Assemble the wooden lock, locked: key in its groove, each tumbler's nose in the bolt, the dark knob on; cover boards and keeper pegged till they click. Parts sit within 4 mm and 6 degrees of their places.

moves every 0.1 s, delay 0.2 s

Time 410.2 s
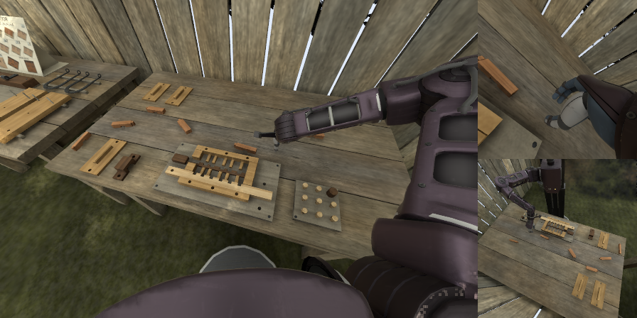C555 R538618348503600499524500597032t512517604i520562605m505561605r491534555l482533550e581537301

R553499530500499500500e523516480
R553500531501498500500e514509487
R552500531e507504493
R552499531501499501500e504507497
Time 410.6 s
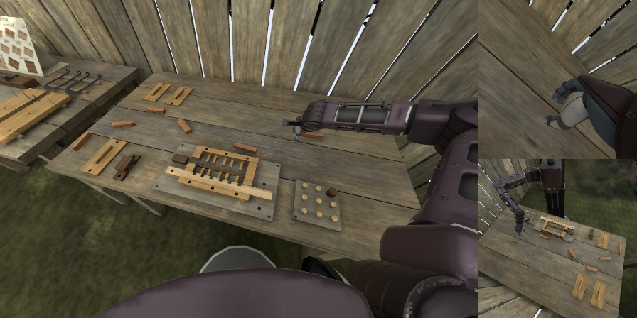C555 R559618360501600499523501597032t512517604i520562605m505561605r491534555l482533550e594546292

R547504527e501512500
R536510521
R522512513501499500500
R509507506
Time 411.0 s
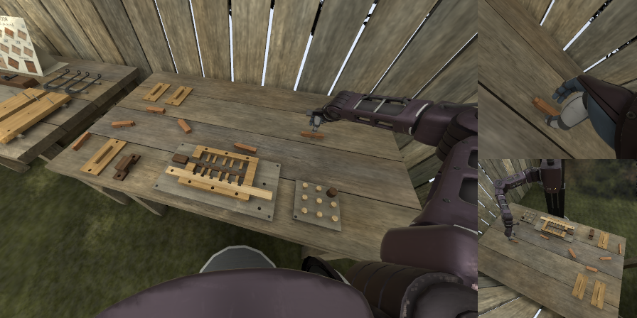C555 R579619372500600499521501598032t512517604i520562605m505561605r491534555l482533550e596549290

hold
R499499499
hold
R499501499
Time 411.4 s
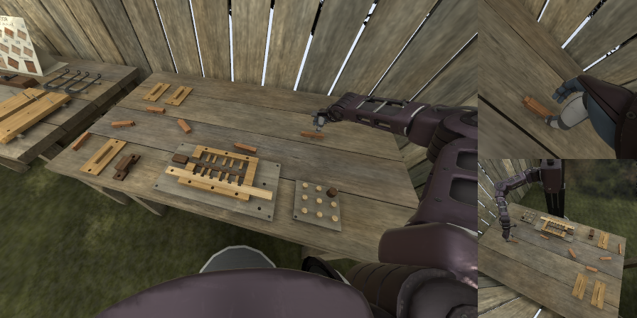C555 R583622375500600500520500598032t512517604i520562605m505561605r491534555l482533550e595552291

R499510500t501505499i500498500m500498500
R500521500500499500500t500503500
R500526501500498499500t500504500m500499500
R499524500t500498500i500501500m500501500
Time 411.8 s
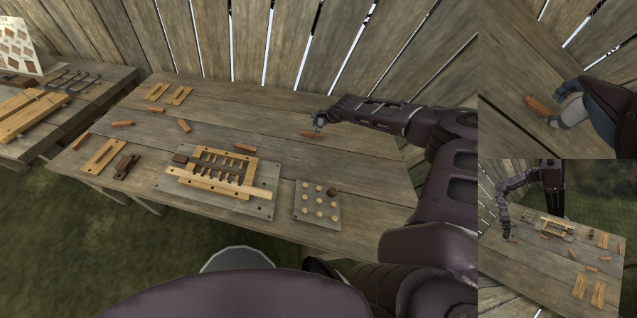C555 R583624375500600500520500598029t513519604i520561605m505561605r491534555l482533550e595553292

R498514500t500503500i500498500m500498500
Rt500499500i500501500m500501500
R499499499t500504500i500498500m500498500
Ri500496500m500496500
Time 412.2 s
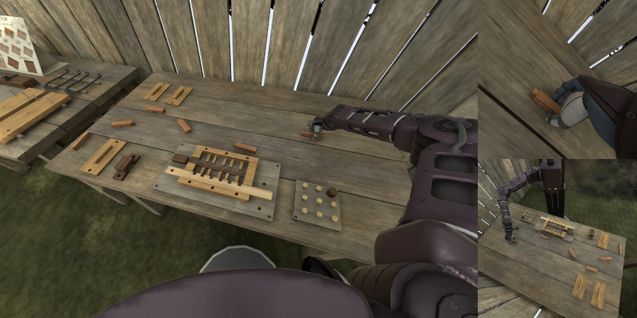C555 R583632375501600500519500598027t513520604i520560605m505559605r491534555l482533550e593557293

Rt500503500
Rt500503500i500496500m500496500
Rt500503500i500496500m500496500
Ri500496500m500496500
Rt500503500i500496500m500496500
